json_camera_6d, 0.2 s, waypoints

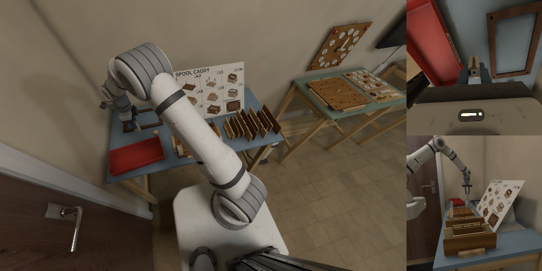R -365 -60 791, 0 56 83, -18 -81 56, 24. Base. Camera 738, 0 -56 -83
{"arm": {"position": [-0.365, -0.060, 0.791], "rotation": [-0.984, 0.147, -0.101, -0.178, -0.812, 0.555], "gripper": 0.024}, "base": [0.000, 0.000, 0.000]}

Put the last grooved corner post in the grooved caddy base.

{"arm": {"position": [-0.309, -0.076, 0.781], "rotation": [-0.982, 0.161, -0.102, -0.190, -0.809, 0.557], "gripper": 0.000}, "base": [0.000, 0.000, 0.000]}
